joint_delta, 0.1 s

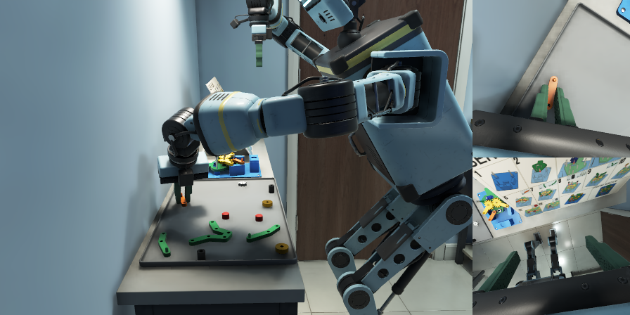R joints 158 40 -87 107 -54 105 -107, 398 -170 1145, 0 0 -100, 0 -100 0, 110. L joints 120 56 -99 84 109 -63 -47, 592 318 840, 14 -38 -91, -94 -35 0, 12. Torso joints 357. Base. Camera 406 1185 1181, 6 -96 -27, -100 -5 -3

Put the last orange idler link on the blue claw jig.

L510501507502503483497488 B500500500
